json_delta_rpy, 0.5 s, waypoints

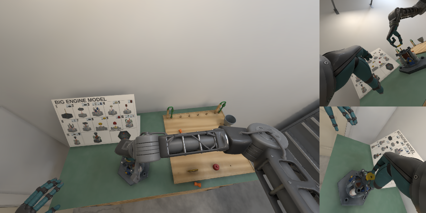R 405 107 173, 1 0 -100, 51 86 0, 15, tips 16 25 124, 15 64 125, 6 45 63, -10 42 56. L 299 376 150, 64 -42 -64, -55 34 -76, 96, tips 15 12 123, 21 -106 124, 4 -106 125, -13 -107 122. Base. Camera 235 -9 721, 62 -8 -78, -12 -99 0

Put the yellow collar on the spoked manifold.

{"right": {"position": {"x": 0.6, "y": 2.0, "z": -7.7}, "rotation": {"roll": -0.6, "pitch": -0.4, "yaw": -0.2}, "grip": 0.00, "thumb": {"thumb_x": 1.4, "thumb_y": 14.1, "thumb_z": -3.2}, "index": {"index_x": 2.1, "index_y": -14.0, "index_z": -4.1}, "middle": {"middle_x": 0.0, "middle_y": 0.0, "middle_z": -0.1}, "ring": {"ring_x": 0.0, "ring_y": 0.0, "ring_z": -0.1}}, "left": {"position": {"x": 0.1, "y": -0.1, "z": 0.1}}, "base": {"forward": -0.2, "left": 0.0, "turn_left": 0.0}}
